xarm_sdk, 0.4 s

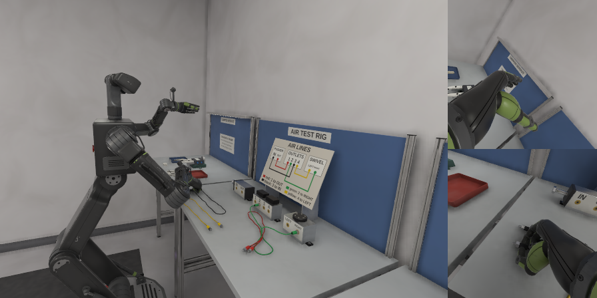R 445 74 -4, -3 44 -90, 100 3 -1, 0, tips 18 35 105, 18 58 107, 7 44 67, -9 40 59, -21 40 54. L 533 253 514, 93 -33 -18, -35 -93 -9, 96, tips 15 12 123, 21 -106 124, 4 -106 125, -13 -107 122, -28 -104 102. Base. Camera 4 -1231 535, 44 88 -18, 90 -44 4
right.set_servo_cartesian([445.1, 74.3, -3.5, -179.2, -26.1, 91.5])
right.set_gripper_position(4)
right.move_thumb(17.9, 35.2, 105.4)
right.move_index(18.5, 57.7, 106.8)
right.move_middle(6.7, 43.5, 66.9)
right.move_ring(-9.5, 39.9, 59.3)
right.move_little(-21.3, 40.3, 54.0)
left.set_servo_cartesian([532.6, 252.7, 514.4, -153.4, -78.1, -46.6])
left.set_gripper_position(850)
left.move_thumb(15.0, 12.0, 123.1)
left.move_index(21.1, -105.6, 124.2)
left.move_middle(4.0, -106.2, 125.3)
left.move_ring(-12.6, -106.9, 121.5)
left.move_little(-28.2, -104.4, 102.2)
base.move(0.0, 0.0, 0.0)

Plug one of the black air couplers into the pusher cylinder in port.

right.set_servo_cartesian([463.8, 61.5, 45.2, -176.5, -30.4, 80.9])
right.set_gripper_position(0)
right.move_thumb(18.7, 38.2, 104.5)
right.move_index(19.5, 53.7, 106.0)
right.move_middle(6.7, 44.5, 63.2)
right.move_ring(-10.5, 41.1, 56.9)
right.move_little(-21.3, 41.3, 52.0)
left.set_servo_cartesian([532.7, 252.9, 514.4, -153.3, -78.1, -46.7])
